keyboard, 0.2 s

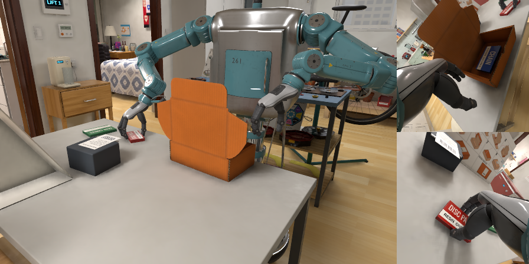R -261 398 1073, 0 100 -1, -89 0 -45, 52, tips 15 12 125, 21 79 125, 4 79 126. L 212 273 791, 0 100 -1, 93 0 37, 64, tips 15 -7 125, 21 -87 126, 4 -86 125. Base. Camera 415, 0 34 94, 100 -1 0

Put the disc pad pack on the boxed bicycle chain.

R> r3 s1 x15
